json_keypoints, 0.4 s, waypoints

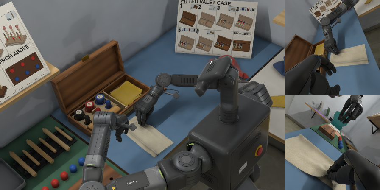R 480 -17 23, 0 35 -94, 0 94 35, 0, tips 15 41 126, 21 49 125, 8 49 126, -10 43 56, -22 41 51. L 409 178 162, 1 0 -100, -43 90 0, 32, tips 15 -23 124, 24 -71 126, 6 -71 125, -10 -41 66, -21 -39 60. Base. Camera -484 926 1496, 51 -51 -69, -73 -68 -5
{"right": {"points": [480.2, -59.0, 136.1, 479.7, -26.9, 20.0, 479.6, -8.1, 26.9], "thumb": [14.8, 40.8, 125.9], "index": [21.5, 48.9, 125.2], "middle": [7.6, 48.5, 126.2], "ring": [-9.8, 42.6, 55.7], "little": [-21.6, 41.5, 50.8]}, "left": {"points": [408.8, 177.6, 282.2, 398.3, 201.9, 162.2, 420.6, 154.4, 162.1], "thumb": [14.9, -23.2, 124.1], "index": [23.7, -70.6, 125.6], "middle": [5.9, -70.7, 125.0], "ring": [-9.9, -40.7, 65.6], "little": [-21.3, -39.4, 59.5]}, "base": [0.0, 0.0, 0.000]}

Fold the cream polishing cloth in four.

{"right": {"points": [479.1, -57.9, 143.8, 478.6, -25.7, 27.8, 478.5, -6.9, 34.7], "thumb": [17.3, 68.1, 115.2], "index": [19.6, 36.7, 120.2], "middle": [5.3, 36.6, 119.6], "ring": [-10.0, 42.6, 55.7], "little": [-21.0, 40.7, 51.6]}, "left": {"points": [408.7, 177.3, 282.1, 398.4, 201.5, 162.2, 420.5, 154.3, 162.1], "thumb": [15.1, -22.8, 124.0], "index": [23.7, -70.5, 125.6], "ring": [-10.0, -40.7, 65.1], "little": [-20.6, -39.5, 58.8]}, "base": [-0.1, 0.0, 0.000]}
